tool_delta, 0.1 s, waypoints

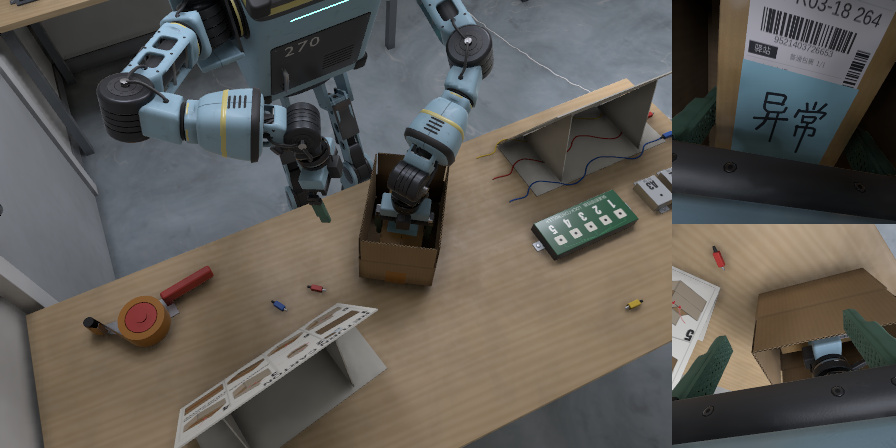R -58 948 650, 20 98 -4, 21 -1 98, 110. L 107 1145 671, 0 100 0, 98 0 -19, 106. Base. Camera 1958, -4 85 52, 100 5 0

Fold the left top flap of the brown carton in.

R500501501500500500500 L500500499499501500504 B501499500
